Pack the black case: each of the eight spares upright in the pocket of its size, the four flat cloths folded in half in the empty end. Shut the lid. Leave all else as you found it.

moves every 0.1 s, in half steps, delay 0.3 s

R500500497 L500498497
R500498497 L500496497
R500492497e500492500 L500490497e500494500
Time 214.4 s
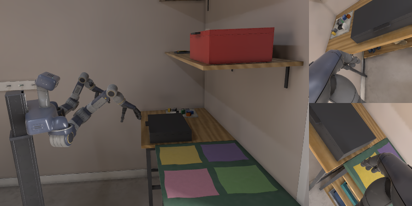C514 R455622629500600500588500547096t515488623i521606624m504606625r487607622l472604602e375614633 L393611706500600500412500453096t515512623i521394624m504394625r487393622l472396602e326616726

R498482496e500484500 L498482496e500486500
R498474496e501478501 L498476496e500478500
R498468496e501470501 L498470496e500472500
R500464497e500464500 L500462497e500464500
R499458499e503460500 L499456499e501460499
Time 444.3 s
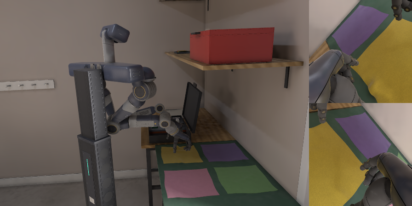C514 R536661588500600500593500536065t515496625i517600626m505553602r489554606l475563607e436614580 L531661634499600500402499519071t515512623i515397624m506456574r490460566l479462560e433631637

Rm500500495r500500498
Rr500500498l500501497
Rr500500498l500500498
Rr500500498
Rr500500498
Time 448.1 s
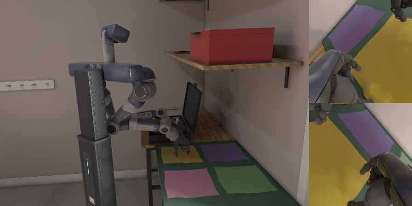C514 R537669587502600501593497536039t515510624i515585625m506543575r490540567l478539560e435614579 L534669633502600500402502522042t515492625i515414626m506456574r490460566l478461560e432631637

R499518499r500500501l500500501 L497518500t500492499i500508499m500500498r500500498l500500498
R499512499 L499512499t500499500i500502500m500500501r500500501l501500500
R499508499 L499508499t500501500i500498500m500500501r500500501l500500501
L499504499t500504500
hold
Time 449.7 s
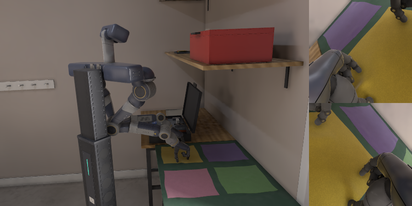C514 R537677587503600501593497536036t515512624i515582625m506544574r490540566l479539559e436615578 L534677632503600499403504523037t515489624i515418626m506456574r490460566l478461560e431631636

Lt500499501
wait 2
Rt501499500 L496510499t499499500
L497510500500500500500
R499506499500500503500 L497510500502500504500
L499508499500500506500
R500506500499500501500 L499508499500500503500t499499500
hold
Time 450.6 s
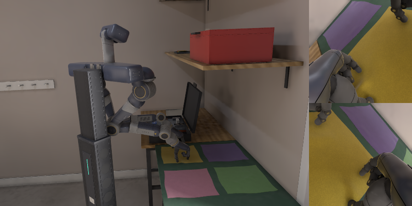C514 R537677587502600501593497535036t515512624i515582625m506544574r490540566l479539559e436615578 L534677632502600499403502523037t515489625i515418626m506456574r490460566l478461560e431631637

R497504500
L497508500
hold
Li500499500
Lt500498500
Rt501500501
Rt500505500i500495500 Lt500495500i500505500
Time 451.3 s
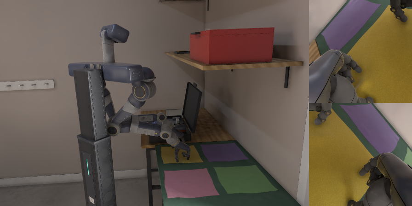C514 R537677587501600500594499535036t515511624i515582625m506544574r490540566l479539559e437616578 L534677632500600500403500523037t515489625i515418625m506456574r490460566l478461560e433631637

R497504500500500500500 L497510500500502503500
Ri500495500
R500504500500500500500t500504500i500495500 Lt500496500i500505500
Rt500504500i500495500 Lt500496500i500505500
Rt500504500i500495500 Li500505500
R497506500t500505500i500495500 Lt500496500i500505500
Rt500505500i499495500 Lt500495500i500505500
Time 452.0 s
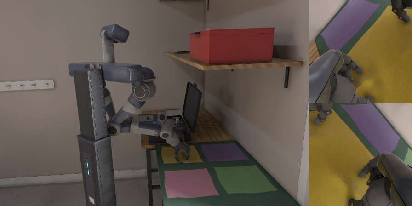C514 R537677587500600500594500535030t515514624i515575625m506544574r490540566l479539559e437616578 L535677632500600500403500523031t515485625i515421625m506456574r490460566l478461560e433630637

Ri500495500 Li500506500
Rt501505500i500495500 Lt501495500
Rt500505500i500494500 Lt501495500i501506500
Ri500494500 Lt501495500i501506500
Rt500505500i500494500 Lt500495500i500506500
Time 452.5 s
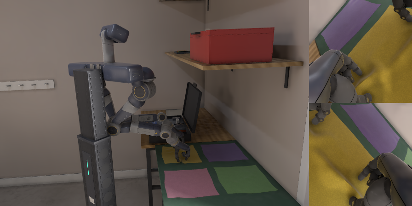C514 R537677587501600500594499535023t514518624i515569626m506543574r490540566l479539559e437616578 L535677632500600500403500523025t514481625i514426626m506456574r490460566l478461560e433630637

Rt501505500i501494500 L493512499t500495500i500507500
Rt501505500i501493500 Lt500495500i500507500
Rt501505500i501493500 Lt501494500i501507500
Rt500505500i501493500 Lt501494500i501508500
Rt500505500i501493499 Lt500495499i501508499
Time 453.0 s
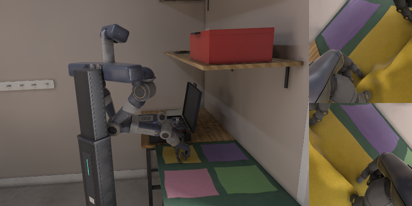C514 R537677587501600500594499535014t515523624i515562626m506544574r490540566l479539559e437616578 L535677632500600500403501523016t515475625i515431626m506456574r490460566l478461560e433630637

Rt500505500i501492499 L493512499t500495500i501509499
Rt500505500i501493499 Lt500495500i501508499
Rt500505500 Li501506500
Rt500506500i500497499 Lt500495500i501505500
Rt500506500 Lt500494500i500505500
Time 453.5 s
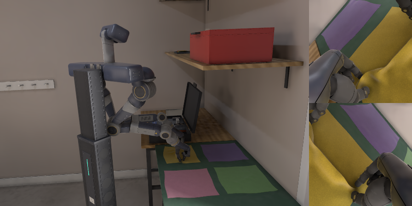C514 R537677587501600500594499535003t515529624i517551625m506544574r490540566l479539559e437616578 L535677632501600500403501523004t515468624i516441626m506456574r490460566l478461560e433630637

Rt501504500 Lt500494500i501506499
Rt501507498i501495498m500500499r500500499 Lt500494500i501506499
Rt502512496i502490496m500500497r500500497l500501498 Lt500493499i501506498
Rt502516495i503486494l501500497
Rm500500497r500500497l501501497 Lt501489496i502511496m500500498r500500498l500500498
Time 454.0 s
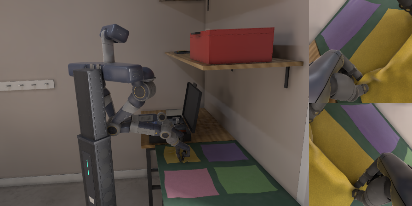C514 R537677587501600500594499535000t514533625i517548625m506544574r490540566l479539559e437616578 L534677632500600500403500523000t515462625i516447626m506456574r490460566l478461560e433630637

Rt501515496i502488495m500500497r500500497l501501498 Lt502483494i503516494m500500497r500500497l501500497
R500502500t501513496i502489495m500500497r500500497l501500498 L496508499t501484495i502514495m500500497
R500496500m500500497r500500497l500500498 L496502499i501514495m500500497r500500497l501499497
R499488499t501512497i499491496m500500497r500500497l500500498 L496494499m500500497r500500497
R499482499m500500497l500500498 L497486500t501485495i502513495m500500497l501500498
R496478499t503511497i497495498m500500497r500501497l500501498 L499478499m500500497r500500497l500500498
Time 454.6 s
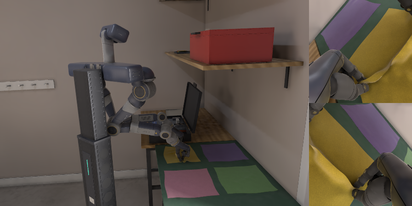C514 R537677587500600500594500535000t515534625i520546624m506544569r490540561l479540556e437616578 L534677633500600500403500523000t516462626i518448626m506456572r490460563l479461557e433630637

R497476500m500500497l500501498 L499474499m500500497l500500498
R499474499 L499472499m500500497r500499497l500500498
R500472497m500501498r500501499l500501499 L497474500t501486496i502512496m500500497l500499498
R499474499l500501499 L499474499m500500497r500499498
R499476499r500502499 L499474499m500499498
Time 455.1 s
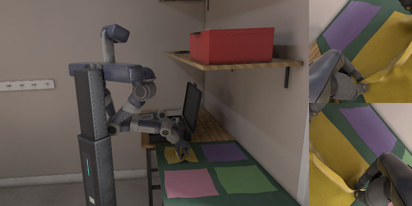C514 R537672587500600500594499535000t510534624i518545624m506544565r490541557l478541552e436615579 L534673632499600500403499523000t514462626i516448626m506456567r490460559l479460554e433630637

R497482500 L499482499m500499498r499499499l500499499
hold
R499500499r499501500 L500498500r500499499
Lr500499499
Lr500498499
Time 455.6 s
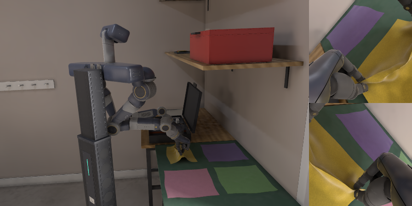C514 R537666587501600500594499535000t510534624i518545624m506545563r490542556l478542551e436615579 L534667632499600500403499524000t514461626i516447626m506455563r490459557l478459552e434630637

hold
R499494499t506509498i501494498 L497494497t501487496i502512496r500499500
R499480499e505500507 L496478499501498499500t501488496i502511496m500500501
R500464500500498503500m500500501l501500501e508506510 L494460500r500501501
R500444503500496503500t505508498i500495498r500499501l501499501 L493442502501496499500m500500502l500500501
R502434504500494500500m500500502 L492434503500492500500t501488497i501510497r500501501
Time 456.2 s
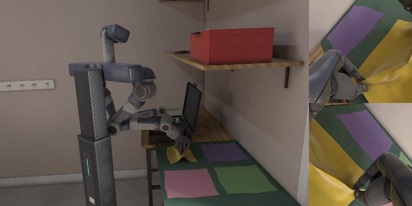C514 R537665587500600500594500535000t510534624i518545624m506545563r490543556l478542551e436615579 L534666632499600500403499523000t514461626i516447626m506455563r490457556l478458551e434630637

R502440507500492500500r500499501l500499501 L489440503500492500500r500500501
R502450510500488500500r500500501 L486448506500490500500
R503458511500486500500i501496498 L482458511500486500500m500501501r500500501l501501501
R505464518500484500500m500500501l501500501 L478466512500484500500
R508468524503480500500 L472470516500480500500
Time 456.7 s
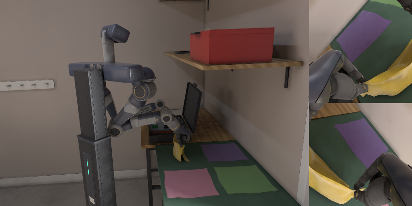C514 R538652588500600500592500539000t510534624i518545624m506545565r490542557l478541552e440618578 L533652633500600500402500519000t514462626i517448626m506455564r490458557l478458552e436629638

R509472529503476500500e561538477 L467470519500476500500t501489496
R510474536500474500500t505508498e571538470 L464472522499472501500i501509497
R512476540500472500500 L461474522499470501500
R512476546500470500500 L461478522500470500500m500500501
R511480550501468501500 L460482520501468501500
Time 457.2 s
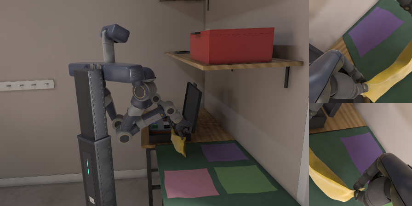C514 R540642594500600500584500555000t510533624i518545623m506545566r490542558l479541553e453627572 L526642637501600500400501501000t514462626i516448626m506456565r490458558l479459553e434630637

R511482553501468501500 L460484520501466501500
R510486555500468500500r500500501 L463484520500468500500
R508488556501468499500 L464488519500468500500
R506490556503470500500 L466492520501468501500
R504494558503472500500 L468494517501470501500
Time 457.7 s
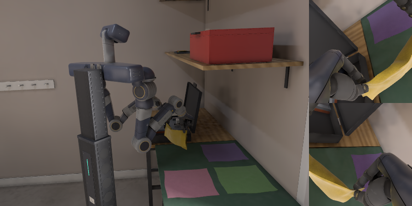C514 R543636607499600500565501576000t510533624i518544623m506545566r490542558l479541553e480636557 L516636643500600500404500471000t515463626i517449625m506456566r490458558l479459553e429632636

R504496558501472499500 L471498514500472500500
R503496557501470499500 L472498513500470500500
R501496558503470500500 L474498511500470500500
R500498562503470500500e571472511 L476498511500470500500
R499498564500470500500e567468518 L478498512500470500500
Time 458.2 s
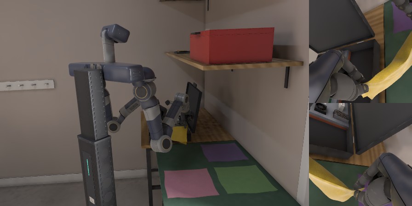C514 R546635623500600499541501591000t510533624i518544623m506545566r490542559l479541553e506632549 L508634648500600500417500445000t515463626i517449625m506456566r490458558l479459553e426633634

R496496564500472500500e559470527 L479498514500470500500
R495496565503474500500e550472532 L481498515501470501500
R495498563503474500500 L484500518501472501500
R495498563501476499500 L487498520500476500500
R493500564501480499500 L488498525500480500500
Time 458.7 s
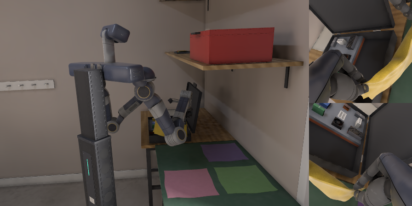C514 R546634640499600499513501599000t510533624i518544623m506545566r490542559l479541553e525624553 L502634652501600500436500423000t515463626i517449625m506456566r490458558l479459553e425633633

R493500561500484500500 L490500529500484500500
R493500556500488500500 L493504531500488500500
R492502547503490500500 L494504530500490500500
R493502534 L494502522500494500500
R497502521501496499500 L495500514500496500500
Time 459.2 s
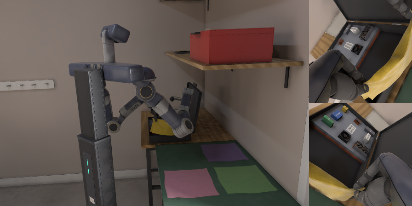C514 R545634657499600499492501600000t510533624i518544623m506545566r490542559l479541553e535616564 L499634658500600500454500411000t515463626i517449625m506456566r490458558l479459553e426633633

R498500509
L499500501
L499500499
hold
hold
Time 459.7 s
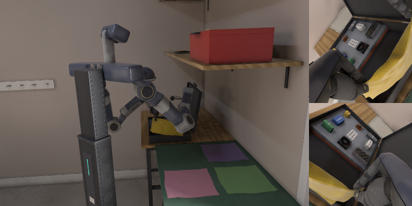C514 R545635666500600500487500599000t510533624i518544623m506545566r490542559l479541553e537613571 L498635664500600500459500409000t515463626i517449625m506456566r490458558l479459553e427633634

hold
hold
R496498499
hold
hold
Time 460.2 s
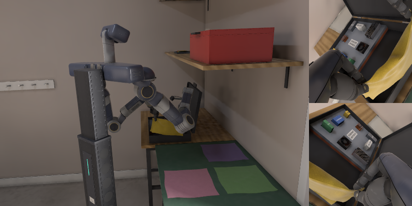C514 R545635666500600500487500599000t510533624i518544623m506545566r490542559l479541553e537613571 L498635664500600500459500409000t515463626i517449625m506456566r490458558l479459553e427633634

hold
R500506500500502500500 L500506500498496496500
R501516501 L501516501497490492500
R504526504500502500500 L503526503495486490500
R505530507 L503530506495482487500
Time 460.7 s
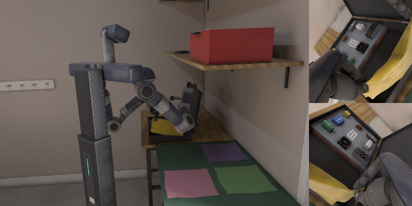C514 R545635666500600500487500599000t510533624i518544623m506545566r490542559l479541553e537613571 L499635664500600500459500409000t515463626i517449625m506456566r490458558l479459553e427633634

R503532508500502500500 L502530507497482489500
R501530511 L499528510498484490500
R498526514 L498528514498488490500
R497524519 L495524520500490492500
R497522524 L494522524500490494500
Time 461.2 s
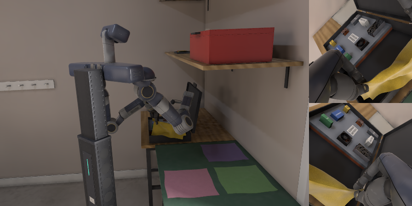C514 R546643668499600500489500599000t510533624i518544623m506545566r490542559l479541553e535615571 L500643665510599497473500404000t515463626i517449625m506456566r490458558l479459553e422634633

R496518529 L494520527498492496500
R497518530 L496520529498494496500
R497520530 L497522530500496497500
R496522526 L496522529
R495522523 L496522526
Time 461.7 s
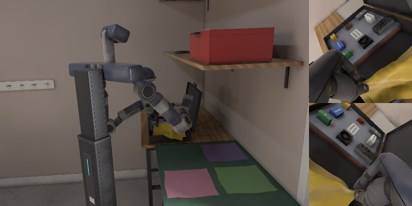C514 R546649674499600500489500599000t510533624i518544623m506545566r490542559l479541553e534615575 L500649672516599497482500402000t515463626i517449625m506456566r490458558l479459553e418635632

R497522524 L495524523
R497522524e502490521 L497524521
R495524523 L497524521
R497524521 L497524521
R497524521 L495526523
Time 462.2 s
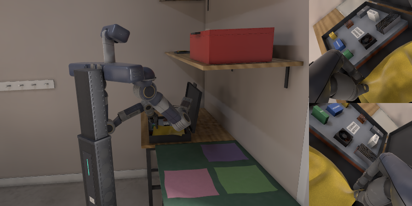C514 R546656682499600500489500599000t510533624i518544623m506545566r490542559l479541553e534613581 L499656679517599497483500402000t515463626i517449625m506456566r490458558l479459553e416635632

R497524521 L495526523
R495524523 L497524524
R497524524 L498522523
R498524523 L498524523
R497524521 L497524521
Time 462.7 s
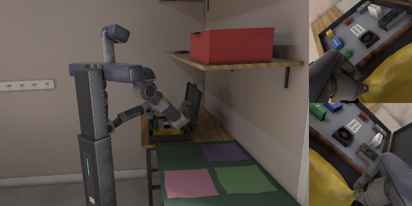C514 R545663688499600500489500599000t510533624i518544623m506545566r490542559l479541553e533611587 L499663685517599497483500402000t515463626i517449625m506456566r490458558l479459553e415635632

R497520519 L497522519
R497516516 L498518517
R498512511 L498512514
R498508509 L498508509
hold
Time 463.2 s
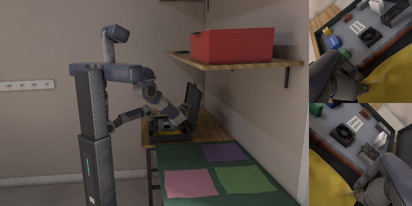C514 R545670694500600500489500599000t510533624i518544623m506545566r490542559l479541553e530609594 L499670692517599497483500401000t515463626i517449625m506456566r490458558l479459553e415635633

R499500499
hold
L499500499
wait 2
Ri500498499m500499501 Lt500489497i501507498r500500501l500500501
Rt505504499i499505501m500499503r500500502l500500502 Lt500495498i500501499m500500503r500501503
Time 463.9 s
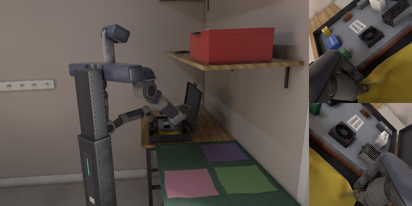C514 R545672696500600500489500599000t510533624i518544623m506545566r490542559l479541553e529608597 L499671693517599497483500402000t515463626i517449625m506456566r490458558l479459553e416635633

Rt505500500i498514502m500499507r500501503l501499504 Lt500503499i499492500m500500506r500502504l500501504
R499496499t505498500i497522503m500500507r500498506l500499503 Lt500507499i499489500m500500506r500501503l500501503
Rt504497500i498518500r500498504 L499498499t500509499i499489499m500500505r500500502
R499494499t501497500i499509500r500498503l500500502 L499496499t500506500i499493500r500500502l500500502
R497490497m500500501r500500502 L499490499t500502500r500500502
R497482497i500499500 L499484499r500500502
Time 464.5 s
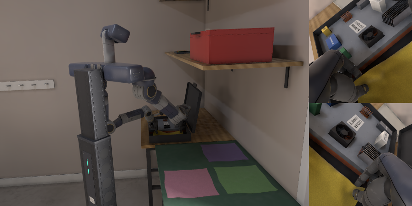C514 R545672696500600500489500599001t514533624i516555625m506543572r490542562l479540557e529608597 L499672693517599497483500401000t515464625i516443625m506456572r490459562l478460556e416635633

R499470499r500500501l500500501 L499470499r500500502l501500501
R500456497 L500456497l501500501
R499444489l500499501 L500444492i500501500
R499436480 L501436482
R500434467e524494471 L501434469
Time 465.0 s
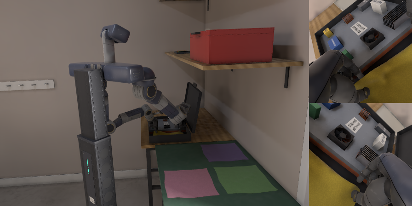C514 R545668696500600500489500599008t515530624i516564625m506544574r490541566l478540559e530608596 L499668693517599497483500401009t515470624i515436625m506456574r490459565l478460558e416635633

R501438457e525498463 L502438456
R500450452 L502450450
R499466453 L502466453
R500482470 L500482470
hold
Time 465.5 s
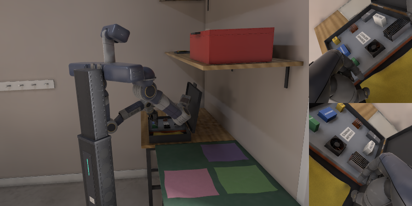C514 R545651690500600500489500599008t515530624i516563625m506544574r490540566l478539559e535607588 L499652687517598497483500401008t515470624i515437625m506456574r490459566l479460559e419634634

hold
hold
hold
L499498499
R497504497
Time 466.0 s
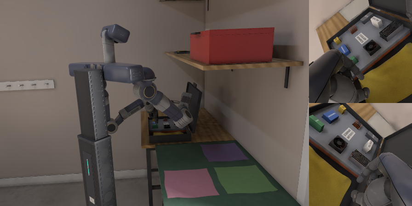C514 R545647684500600500489500599008t515530624i516563625m506544574r490540566l478539559e537609583 L499647681517599497483500401008t515470624i515437625m506456574r490459566l479460559e420634634

R497516497
R497532497
R497544497
R496550496
R494552497
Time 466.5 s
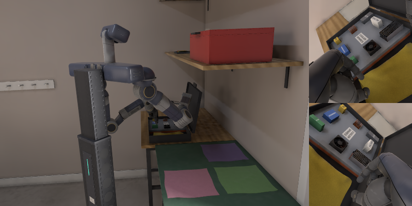C514 R545649684500600500489500599008t515530624i516563625m506544574r490540566l478539559e536610583 L499647681517599497483500402008t515470624i515437625m506456574r490459566l479460559e420634634

R494552497
R494552497
R497548497
R497544497
R497534497
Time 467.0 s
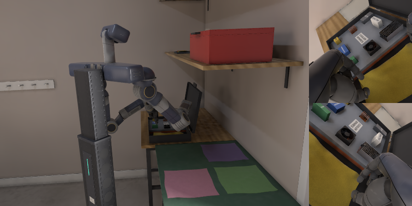C514 R544662683499600500489500599008t515530624i516563625m506544574r490540566l478539559e532614582 L499647681517599497483500402008t515470624i515437625m506456574r490459566l479460559e420634634

R497524497
R497514497
hold
hold
hold
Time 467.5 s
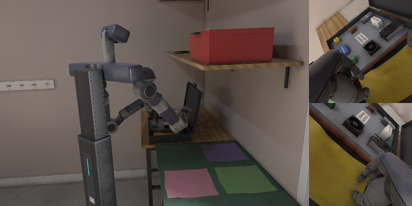C514 R544673683500600500489500599008t515530624i516563625m506544574r490540566l478539559e529616583 L499647681517599497483500402008t515470624i515437625m506456574r490459566l479460559e420634634

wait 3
R499500499
hold
hold
R499500499
R499502499
hold
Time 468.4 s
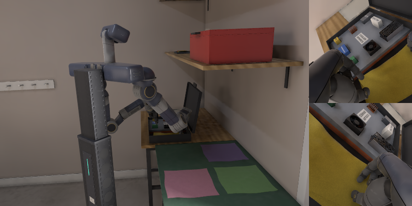C514 R544674683500600500489500599008t515530624i516563625m506544574r490540566l478539559e529616583 L499647681517599497483500402008t515470624i515437625m506456574r490459566l479460559e420634634

hold
R496500496500502500500
R494500492500504500500
R494500489500506500500
R494500486499506499500t500503500i500498500r500500499
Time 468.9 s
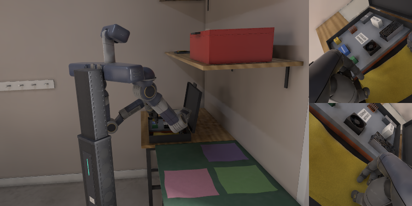C514 R544675683500600500489500599008t515530624i516563625m506544574r490540566l478539559e529617583 L499647681517599497483500402008t515470624i515437625m506456574r490459566l479460559e420634634

R491500486500506500500t500505499i500496499m500500497r500500497l501501498
R492500488500506500500t500505499i500496499
Ri500497499m500500497r500500497l501500497
R497500497t500501500i500499500m500500497r500500497l500500498
Rt500499500i500501500m500500497l500500498
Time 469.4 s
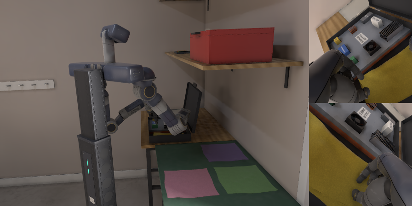C514 R543675680500600500494500600003t515534624i516561625m506544573r490540565l479539558e528619579 L499647681517599497483500402008t515470624i515437625m506456574r490459566l479460559e420634634

Ri500502501m500500498r500501499
R499498499t501500500i500500501m500499500
R499490499t500502500i500498500
R499484499i500497499m500500499r500501499l500501499
R499484499497502494500t500503500i500497499m500501498r500501498
R500488497491502489500l500501499
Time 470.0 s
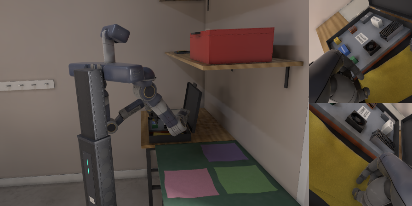C514 R542675679500600500495500600001t515535623i516560625m507543569r490541562l479540555e527620578 L499647681517599497483500402008t515470624i515437625m506456574r490459566l479460559e420634634

R501492496491500489500t500501501i500500501m500500506r500499505l500499505
R503496497495500493500i500500501
Rt500501501i500499501
Rt500503501i500497501
Rt499504500i500496500
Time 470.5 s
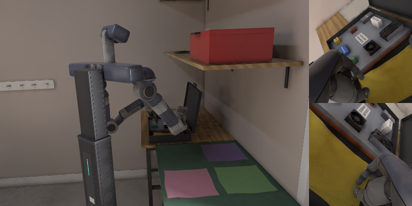C514 R543672679506600495496505600000t515538624i516557625m507543571r490541563l478540557e528619579 L499647681517599497483500402008t515470624i515437625m506456574r490459566l479460559e420634634

R499500499t500504500i501495500
R499502499t500504499i501496499
R499502499t501507498i501493498m500500497r500500498l501500498
R499502499r500500497
R499502499t500505498i500495498m500500497l501500497
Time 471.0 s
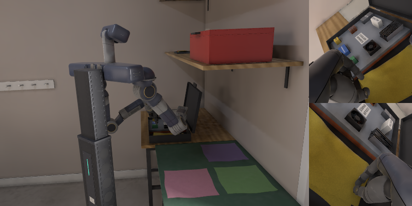C514 R543672678507600494496506600000t515541625i516554626m507544574r490541566l478539560e528618579 L499647681517599497483500402008t515470624i515437625m506456574r490459566l479460559e420634634

R499502499m500500497r500500497
R499502499m500500497l500500498
Ri501496499l500501498
R499500499r499501499
R497500497
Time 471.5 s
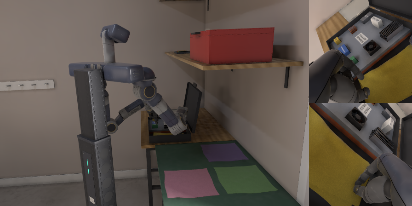C514 R544673678506600494496506600000t515542624i516553625m507544570r490541562l479539557e528619579 L499647681517599497483500402008t515470624i515437625m506456574r490459566l479460559e420634634

R497500494
R500500492
R499500489t501504499
R498500487
R498500485
R499498486
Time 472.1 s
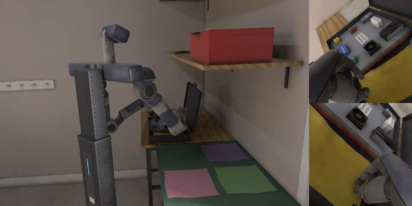C514 R544674678506600494496506600000t515542624i517553626m507544568r490541561l479541555e528619579 L499647681517599497483500402008t515470624i515437625m506456574r490459566l479460559e420634634

R498498487
R498500487i500496499
R498500490
R498498493t500504498
hold
